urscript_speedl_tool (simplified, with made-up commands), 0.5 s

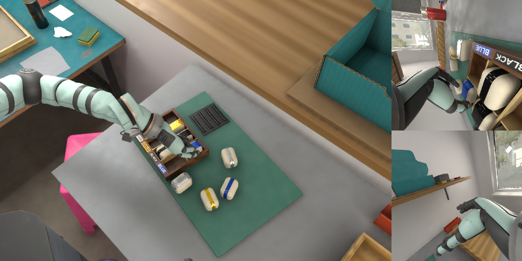R 8 464 90, 38 45 81, 92 -12 -37, 81, tips 13 -10 103, 18 89 104, 3 90 105. L -60 805 491, 55 74 39, -59 1 81, 24, tips 13 -13 104, 13 -63 105, 6 -36 57. Base. Camera 863, -5 83 56, 100 6 0

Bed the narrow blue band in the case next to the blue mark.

right: speedl(in_tool([0.000, -0.001, 0.000, 0.00, 0.00, 0.00]), a=5)
right: rq_move(0)
right: set_thumb([0.000, 0.000, 0.000])
right: set_index([0.000, 0.000, 0.000])
right: set_middle([0.000, 0.000, 0.000])
left: speedl(in_tool([-0.025, -0.126, -0.022, -0.26, 0.01, -0.29]), a=5)
left: rq_move(163)
left: set_thumb([-0.003, 0.005, 0.000])
left: set_index([0.000, -0.008, 0.000])
left: set_middle([0.000, 0.000, 0.010])
set_base([0.000, 0.000, 0.000])
